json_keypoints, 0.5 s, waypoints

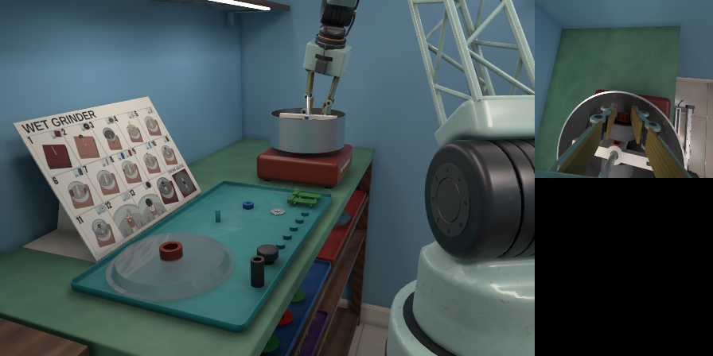R 475 -775 167, 21 -17 -96, -98 -1 -21, 36. Base. Camera 118 536 408, 35 -88 -31, -93 -37 0
{"arm": {"points": [450.4, -754.1, 283.0, 502.4, -774.7, 173.2, 448.1, -775.0, 161.6]}, "base": [0.0, 0.0, 0.000]}

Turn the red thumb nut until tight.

{"arm": {"points": [439.5, -755.2, 281.2, 493.1, -775.3, 173.9, 455.4, -775.5, 162.4]}, "base": [-0.1, -0.4, 0.000]}
